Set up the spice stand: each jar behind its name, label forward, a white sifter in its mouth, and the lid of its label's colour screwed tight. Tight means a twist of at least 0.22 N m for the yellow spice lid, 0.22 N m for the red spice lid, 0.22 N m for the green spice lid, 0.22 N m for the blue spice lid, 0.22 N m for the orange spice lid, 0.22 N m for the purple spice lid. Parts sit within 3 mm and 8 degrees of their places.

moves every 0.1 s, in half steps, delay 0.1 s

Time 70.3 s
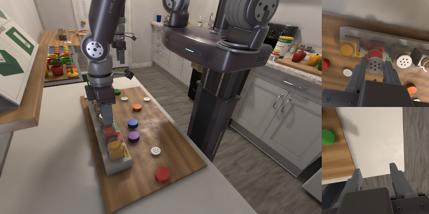C534 R447582494500600500453500588056e465457488 L465585354500600500453500588036e497467363

L502538500
L502526500
L502512500
hold
L504500499
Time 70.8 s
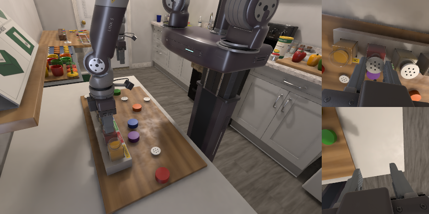C534 R447582494500600500453500588056e465457488 L464591354500600500453500588036e495472363

hold
hold
L502500498500498500511
hold
L502500498500500500500
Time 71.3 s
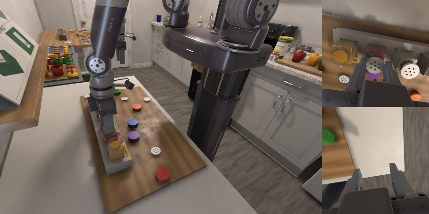C534 R447582494500600500453500588056e465457488 L464592354500600500452500588047e495472362

hold
hold
L504498501
hold
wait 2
L502486498500500500506
